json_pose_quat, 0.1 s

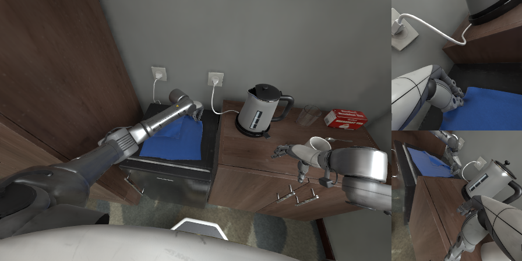R 429 -302 862, -4 -3 -100, 82 57 -5, 104, tips 9 -10 133, 25 112 135, 6 113 135, -11 113 131. L 743 108 738, 0 1 -100, -75 66 0, 0, tips 16 -39 135, 25 -53 135, 6 -53 135, -11 -51 132. Base. Head 10 52. Camera 127 11 1415, 60 11 -79, 17 -99 0
{"right": {"position": [0.429, -0.302, 0.862], "rotation": [0.012, -0.462, -0.887, 0.022], "gripper": 0.104, "thumb": [0.009, -0.010, 0.133], "index": [0.025, 0.112, 0.135], "middle": [0.006, 0.113, 0.135], "ring": [-0.011, 0.113, 0.131]}, "left": {"position": [0.743, 0.108, 0.738], "rotation": [0.003, -0.415, 0.910, 0.002], "gripper": 0.000, "thumb": [0.016, -0.039, 0.135], "index": [0.025, -0.053, 0.135], "middle": [0.006, -0.053, 0.135], "ring": [-0.011, -0.051, 0.132]}, "base": [0.000, 0.000, 0.000], "head": [0.171, 0.908]}

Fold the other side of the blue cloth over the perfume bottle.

{"right": {"position": [0.430, -0.302, 0.862], "middle": [0.007, 0.113, 0.135]}, "left": {"position": [0.741, 0.109, 0.733], "rotation": [0.001, -0.416, 0.909, 0.002], "thumb": [0.022, -0.082, 0.113], "index": [0.018, -0.030, 0.124], "middle": [0.006, -0.043, 0.129], "ring": [-0.011, -0.052, 0.132]}}
